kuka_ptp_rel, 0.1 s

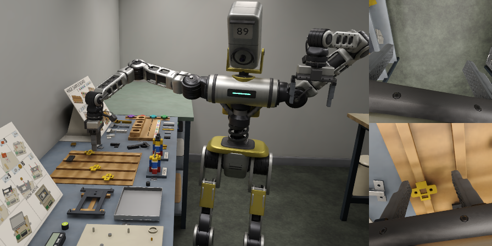R joints 60 111 -82 94 -80 69 -121, 224 -609 57, 0 0 -100, 98 22 0, 64. L joints -9 136 39 110 -39 92 -139, 326 238 351, 0 0 -100, 0 100 0, 110. Torso joints 427. Base. Camera 1494 40 595, -94 -19 -29, -21 98 4

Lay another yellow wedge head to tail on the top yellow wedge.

R: PTP_REL {A1 0.60, A2 -0.41, A3 -1.06, A4 -2.55, A5 0.62, A6 -0.08, A7 -2.38}
L: PTP_REL {A1 0.02, A2 -0.05, A3 -0.02, A4 0.01, A5 -0.02, A6 0.02, A7 -0.02}
